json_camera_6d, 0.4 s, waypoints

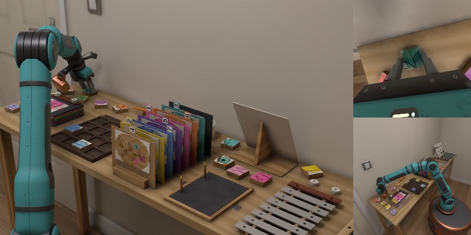R -387 -124 2253, 24 73 64, 75 27 -60, 49. Camera 817, 0 -92 -40
{"arm": {"position": [-0.387, -0.124, 2.253], "rotation": [0.609, -0.626, 0.487, 0.755, 0.270, -0.598], "gripper": 0.049}}

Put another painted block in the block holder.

{"arm": {"position": [-0.353, -0.115, 2.108], "rotation": [0.825, -0.502, 0.261, 0.473, 0.359, -0.804], "gripper": 0.039}}
